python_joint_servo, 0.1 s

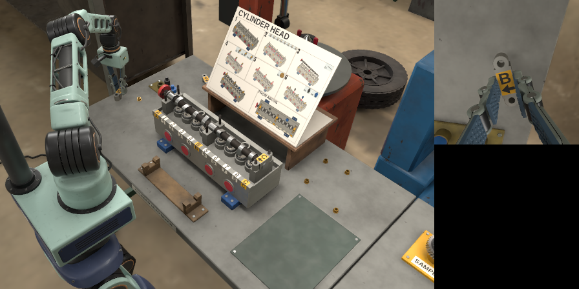R joints -62 68 -19 56 20 59 17, 426 528 79, 0 0 -100, -45 89 0, 21. Torso joints 428. Base. Camera -175 -737 1120, 47 53 -71, 75 -66 0
arm.servo_j([-1.079, 1.178, -0.332, 0.977, 0.358, 1.029, 0.295])
arm.gripper.move(0.021)
torso.move(0.428)
base.move(0.000, 0.000, 0.000)

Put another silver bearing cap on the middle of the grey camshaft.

arm.servo_j([-1.103, 1.066, -0.412, 1.118, 0.418, 1.038, 0.434])
arm.gripper.move(0.000)
